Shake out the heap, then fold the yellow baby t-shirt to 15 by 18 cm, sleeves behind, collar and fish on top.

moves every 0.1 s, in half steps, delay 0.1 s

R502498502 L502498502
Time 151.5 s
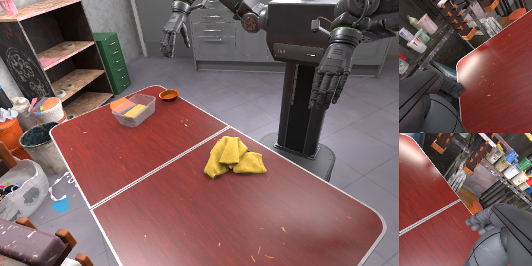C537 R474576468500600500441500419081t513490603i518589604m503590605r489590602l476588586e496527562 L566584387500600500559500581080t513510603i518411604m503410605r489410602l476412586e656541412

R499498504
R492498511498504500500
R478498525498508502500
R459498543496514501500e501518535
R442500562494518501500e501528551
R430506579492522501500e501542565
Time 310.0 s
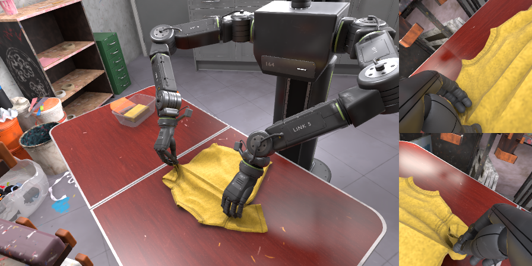C537 R464647404530593478441500419000t511542604i518538604m501545608r489538602l477540591e458576502 L509654361499600499574502567025t513479604i517441605m504441605r490446602l476444592e594575374

R510524516505500509500
R508520511505500507500
R507514509
hold
hold
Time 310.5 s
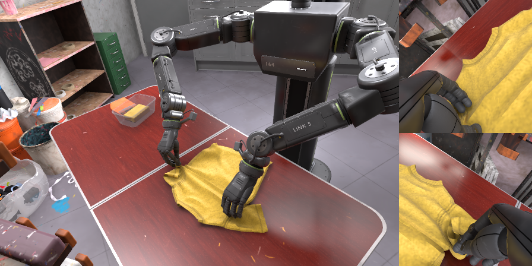C537 R466651407526595482441500419000t511542604i518538604m501545608r489538602l477540591e458578502 L509654361499600499574502567025t513479604i517441605m504441605r490446602l476444592e594575374

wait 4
Rt507531481i497485491m503485491r500502500l499502501
Rt504511493i499500499m502497495r500507500l498508502
Rt502487500i500517502m501511497r498519501l498517501
Rt502477501i500519501m501513498r499520500l500518500
Rt503473502i500516501m502513498r500515500l501515499
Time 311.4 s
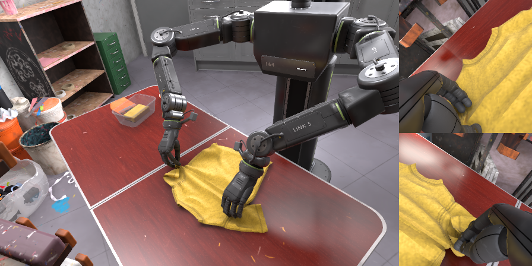C537 R466651407526595482441500419000t510541602i518543604m502551606r488549603l475550593e458579502 L509654361499600499574502567025t513479604i517441605m504441605r490446602l476444592e594575374

Rt502477501i500512500m501509499r501508499
Rt500491500m500503499l501504499
Rt499498500
hold
Rt500502500
hold
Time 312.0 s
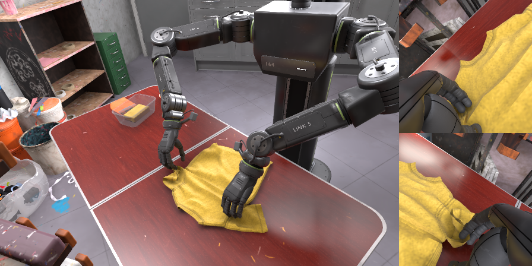C537 R466651407526595482441500419031t513517604i518560605m503561605r489561602l477562591e458579502 L509654361499600499574502567025t513479604i517441605m504441605r490446602l476444592e594575374

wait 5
R500494500500500502500
R500484502501500504500
R495472503503500507500
R493462507505500507500e498472502
R491456509506500511500e499468504
R485452508510496516500e500464500
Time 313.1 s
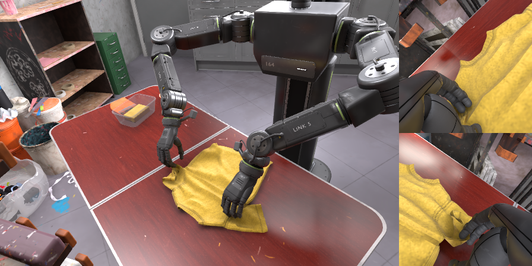C537 R465648407523596483441500419030t513518604i518560605m503561605r489561602l477562591e458577503 L509654361499600499574502567025t513479604i517441605m504441605r490446602l476444592e594575374

R481450505513494520500e501464496
R475452502515492522500e502464488
R470456498517492525500e505464482
R466460495515490524500e505464479 Le496500501
R465464491515492522500e505472477
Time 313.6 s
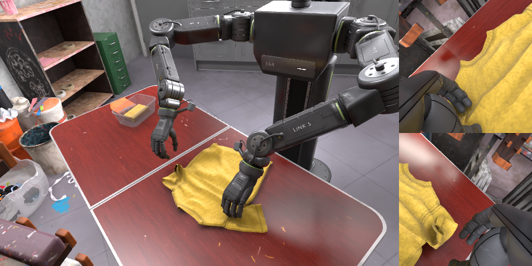C537 R460639409512599491444499417030t513518604i518560605m503561605r489561602l477562591e458570502 L509654361499600499574502567025t513479604i517441605m504441605r490446602l476444592e594575374

R467468491513492520500e505474479
R475478492510494514500
R484486496507496509500
hold
hold
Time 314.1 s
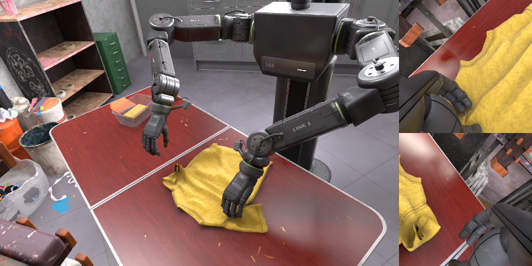C537 R454634407501600499448500415030t513518604i518560605m503561605r489561602l477562591e458565499 L509654361499600499574502567025t513479604i517441605m504441605r490446602l476444592e594574374

hold
hold
R509500491500502500500
R519500483
R528500472498504500500
R533502464498504502500
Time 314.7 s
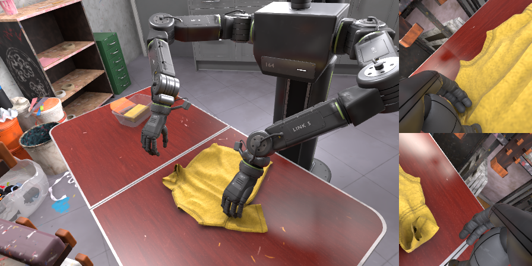C537 R454634406500600500448500415030t513518604i518560605m503561605r489561602l477562591e459565498 L509654361499600499574502567025t513479604i517441605m504441605r490446602l476444592e594574374

R538504459498506502500
R541506455
R545506454498506500500
R547508452498506500500
R547512454498508502500e519508440
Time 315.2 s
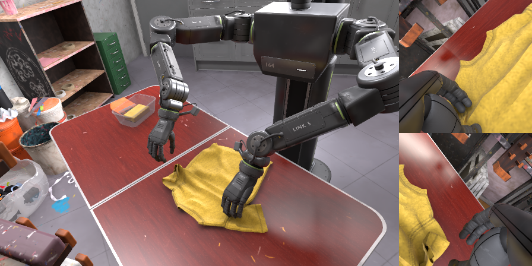C537 R461635399499600499445499416030t513518604i518560605m503561605r489561602l477562591e460566489 L509654361499600499574502567025t513479604i517441605m504441605r490446602l476444592e594574374

R547514454498508502500e523504437
R547516456498508502500e523510441
R547522458498508502500e525514441
R547528458498510500500
R546538460498510500500
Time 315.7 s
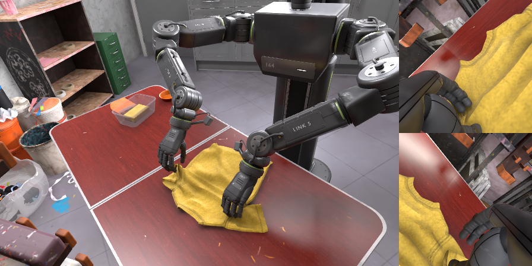C537 R470638390499600498441498419030t513518604i518560605m503561605r489561602l477562591e464568478 L509654361499600499574502567025t513479604i517441605m504441605r490446602l476444592e594574374

R541546466498510500500
R532550474500508502500
R520550485500506502500
R511548492
R506544499
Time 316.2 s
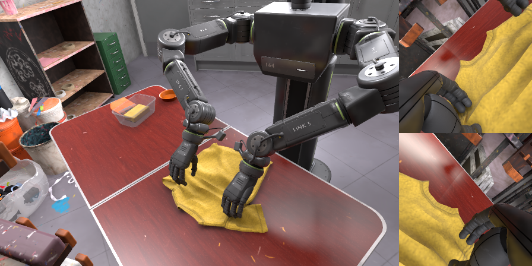C537 R476646383498600498436497423030t513518604i518560605m503561605r489561602l477562591e469573469 L509654361498600499574502567025t513479604i517441605m504441605r490446602l476444592e594574374

R500538502498502500500
R499526504
hold
Rt500503500i500499500r500496500l500496500
Rt500507499i500497500m500498500r500495500
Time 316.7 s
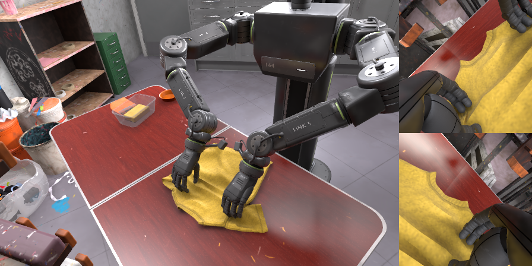C537 R477653383498600498435497424030t513518604i518560605m503561605r489561602l477562591e470578467 L509654361498600499574502567025t513479604i517441605m504441605r490446602l476444592e594574374

Rt500509499i499496500l500496500
Rm500498500r500497500l500497500
Rt500503500m500498500r500497500l500497500
Ri500498500r500497500l500497500
Rt500498501i500499500m500498500r500497500l500497500
